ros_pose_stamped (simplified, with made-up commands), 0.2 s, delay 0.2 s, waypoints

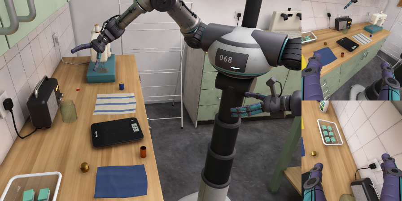R 412 -425 369, 87 -6 -48, 30 -72 63, 83, tips 0 -50 96, 8 49 97, -8 49 97. L 332 120 352, -4 -93 -36, -99 0 10, 83, tips 0 50 96, 8 -49 97, -8 -49 97. Camera 898 252 671, -68 -53 -51, -61 79 0
right_pose: {position: {x: 0.4119, y: -0.4248, z: 0.3687}, orientation: {x: 0.803, y: 0.309, z: 0.461, w: 0.216}}
right_gripper: {position: 0.0832}
right_thumb: {thumb_x: 0.0000, thumb_y: -0.0499, thumb_z: 0.0961}
right_index: {index_x: 0.0076, index_y: 0.0491, index_z: 0.0968}
right_middle: {middle_x: -0.0076, middle_y: 0.0491, middle_z: 0.0968}
left_pose: {position: {x: 0.3317, y: 0.1201, z: 0.3521}, orientation: {x: 0.602, y: -0.562, z: 0.370, w: 0.430}}
left_gripper: {position: 0.0832}
left_thumb: {thumb_x: 0.0000, thumb_y: 0.0500, thumb_z: 0.0960}
left_index: {index_x: 0.0076, index_y: -0.0494, index_z: 0.0967}
left_middle: {middle_x: -0.0076, middle_y: -0.0494, middle_z: 0.0967}

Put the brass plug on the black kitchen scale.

right_pose: {position: {x: 0.5015, y: -0.4011, z: 0.3256}, orientation: {x: 0.831, y: 0.116, z: 0.492, w: 0.230}}
right_thumb: {thumb_x: 0.0000, thumb_y: -0.0498, thumb_z: 0.0961}
right_index: {index_x: 0.0076, index_y: 0.0490, index_z: 0.0969}
right_middle: {middle_x: -0.0076, middle_y: 0.0490, middle_z: 0.0969}
left_pose: {position: {x: 0.3314, y: 0.1202, z: 0.3524}, orientation: {x: 0.602, y: -0.562, z: 0.370, w: 0.430}}
